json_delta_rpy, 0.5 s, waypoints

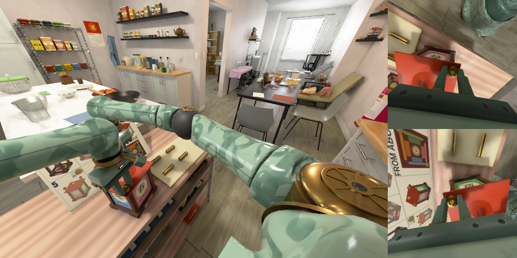R 626 -130 188, -1 0 -100, -88 -47 1, 23. L 471 -80 188, 1 0 -100, -44 90 -1, 25. Base. Head -45 33. Camera 138 -63 573, 59 -59 -54, -71 -71 0

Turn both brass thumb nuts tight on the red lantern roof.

{"right": {"position": {"x": -0.4, "y": -0.2, "z": 0.3}, "rotation": {"roll": -0.3, "pitch": -0.6, "yaw": -54.0}, "grip": 0.19}, "left": {"position": {"x": -0.3, "y": 0.2, "z": -0.4}, "rotation": {"roll": 0.2, "pitch": 0.5, "yaw": -54.3}, "grip": 0.19}, "base": {"forward": -0.3, "left": -0.5, "turn_left": 0.0}}
